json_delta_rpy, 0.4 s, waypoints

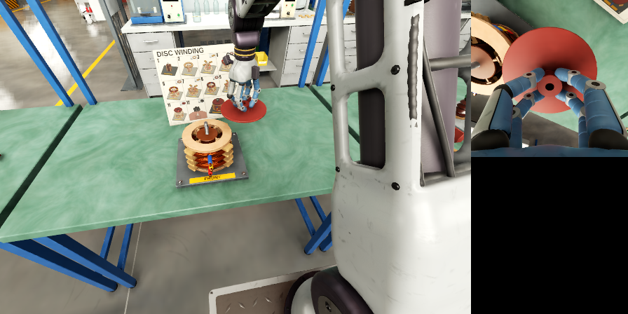R 867 49 1026, 0 -1 -100, 57 -82 1, 14, tips 20 -14 146, 18 16 146, -18 16 146, -18 -15 146. Base. Camera 295 176 1373, 68 -12 -72, -17 -99 0

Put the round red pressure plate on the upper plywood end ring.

{"arm": {"position": {"x": -63.1, "y": 134.0, "z": 19.7}, "rotation": {"roll": 0.0, "pitch": 0.1, "yaw": 9.7}, "grip": 0.00, "thumb": {"thumb_x": -1.9, "thumb_y": 22.1, "thumb_z": -12.0}, "index": {"index_x": 2.0, "index_y": -36.0, "index_z": -21.0}, "middle": {"middle_x": 2.0, "middle_y": -35.0, "middle_z": -21.0}, "ring": {"ring_x": 2.0, "ring_y": 36.0, "ring_z": -21.0}}, "base": {"forward": 0.1, "left": 0.1, "turn_left": 0.0}}
